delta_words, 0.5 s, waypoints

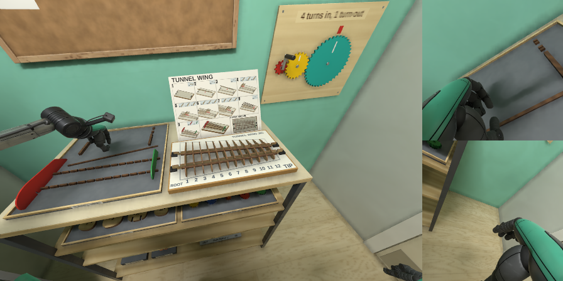R 479 569 21, 0 100 0, 26 0 96, 96, tips 15 -12 123, 21 106 124, 4 106 125, -13 107 122, -28 104 102. L -441 371 440, -2 100 5, 38 5 -92, 7, tips 18 -31 106, 18 -63 108, 6 -43 74, -10 -40 66, -21 -39 60. Base. Head 15 30. Camera 1281, -3 63 78, 100 4 0

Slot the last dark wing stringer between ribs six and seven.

R right 0t500500500i500500500r500500500 L left 1 down 60 away 1 tipaway 0 open 1t500500500i500500500m500500500r500500500l500500500 B500500500
